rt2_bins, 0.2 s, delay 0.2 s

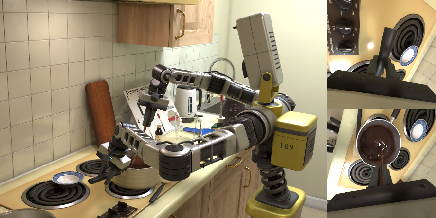R 469 148 236, 22 12 -97, 69 68 24, 9. L 465 402 93, 42 4 -91, 91 2 42, 23. Base. Camera -375 1341 673, 52 -81 -25, -83 -55 4

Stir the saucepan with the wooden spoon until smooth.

0 99 127 130 128 139 130 255 128 128 128 128 128 128 215 128 128 128
